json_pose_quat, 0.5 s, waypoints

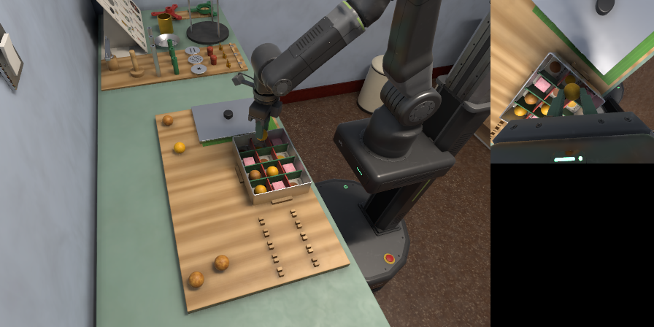R 465 -79 106, 0 0 -100, -68 -74 0, 30. Base. Camera 721 536 749, -21 -61 -77, -96 28 3
{"arm": {"position": [0.465, -0.079, 0.106], "rotation": [0.001, -0.932, 0.363, 0.000], "gripper": 0.030}, "base": [0.000, 0.000, 0.000]}

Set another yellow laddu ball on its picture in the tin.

{"arm": {"position": [0.465, -0.078, 0.067], "gripper": 0.028}}
